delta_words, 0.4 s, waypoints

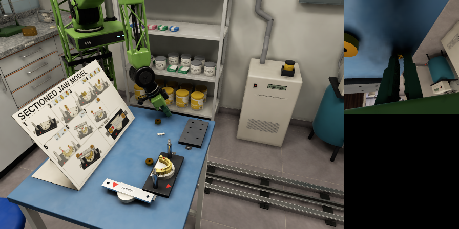R -14 651 929, 46 88 8, -16 0 99, 9. Base. Camera 1513, 0 57 82, 100 1 0

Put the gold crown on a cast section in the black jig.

R up 5 tipaway 0 close 9
